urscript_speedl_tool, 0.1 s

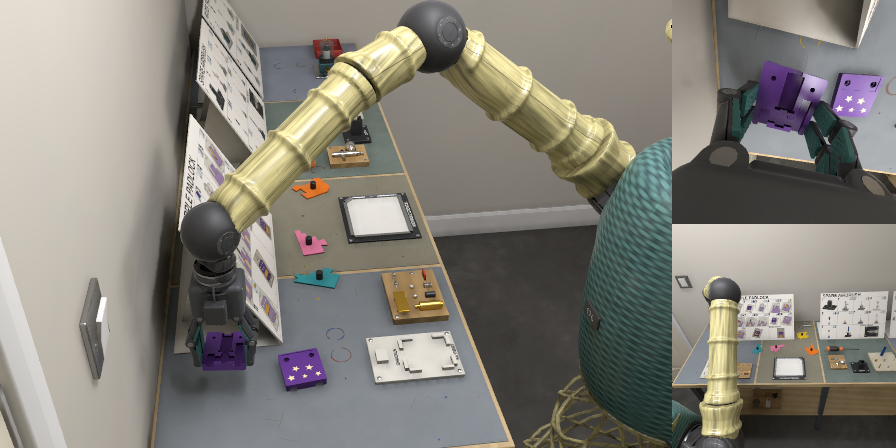R -186 842 887, 0 100 0, 100 0 3, 70. Base. Camera 930, 0 56 83, 100 1 0

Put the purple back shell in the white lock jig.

speedl(in_tool([-0.020, 0.110, -0.057, -0.01, 0.01, -1.30]), a=5)
rq_move(118)
set_base([0.000, 0.000, 0.00])
